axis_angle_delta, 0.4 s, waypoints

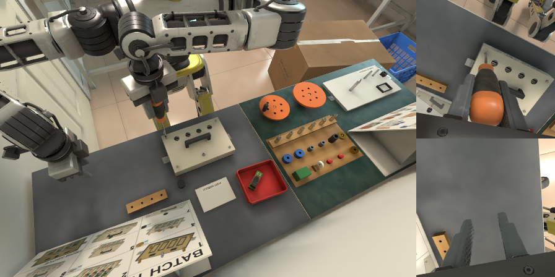R 291 -391 912, 0 0 -100, -100 8 0, 32. L 267 -154 1007, 1 0 -100, -13 99 0, 29. Base. Camera 607 -212 1451, -40 26 -88, 48 88 5

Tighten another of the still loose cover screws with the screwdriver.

right position: 0.0 0.0 0.0; rotation: -0.08 -0.13 -0.99 0.3
left position: -0.1 0.1 0.0; rotation: 0.00 0.00 1.00 55.3; gripper: 0.1
base: 0.0 0.0 0.0
